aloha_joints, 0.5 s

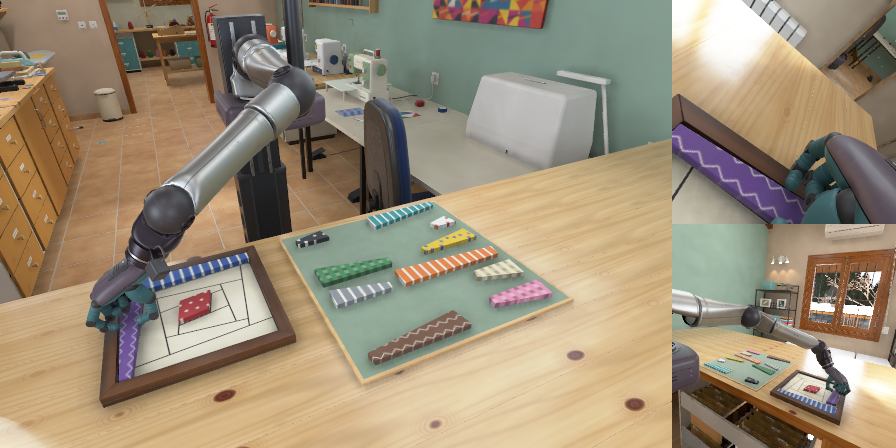R joints 1 93 -69 56 48 45 54, 604 -392 24, -3 0 -100, -3 -100 0, 16, tips 17 25 107, 17 67 108, 6 45 63, -10 42 56, -22 41 51. Torso joints 873. Base. Camera 1229 -241 536, -80 32 -51, 38 92 -3
[0.013, 1.631, -1.206, 0.972, 0.844, 0.784, 0.940, 0.16, 0.017, 0.025, 0.107, 0.017, 0.067, 0.108, 0.006, 0.045, 0.063, -0.010, 0.042, 0.056, -0.022, 0.041, 0.051, 0.873, 0.000, 0.000, 0.000]

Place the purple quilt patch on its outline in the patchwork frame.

[0.008, 1.635, -1.203, 1.009, 0.902, 0.727, 0.904, 0.00, 0.017, 0.029, 0.105, 0.018, 0.062, 0.106, 0.006, 0.045, 0.063, -0.010, 0.042, 0.056, -0.021, 0.041, 0.051, 0.872, 0.000, 0.000, 0.000]
